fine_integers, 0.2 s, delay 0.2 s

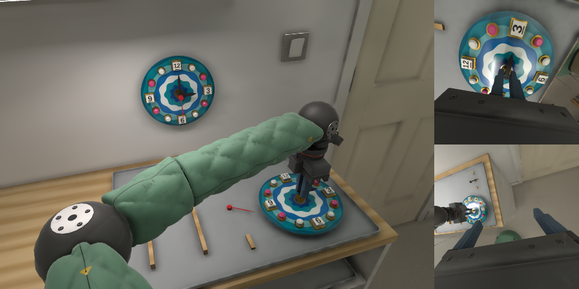R 596 -506 351, 36 10 -93, -17 -97 -17, 110. L 705 -196 64, 0 1 -100, -98 22 0, 13. Camera 329 244 583, 73 -38 -57, -47 -88 -2
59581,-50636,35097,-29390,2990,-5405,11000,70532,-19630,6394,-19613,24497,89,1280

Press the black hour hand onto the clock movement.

59535,-50620,35132,-29383,2979,-5403,11000,70570,-19588,6191,-19612,24501,99,0
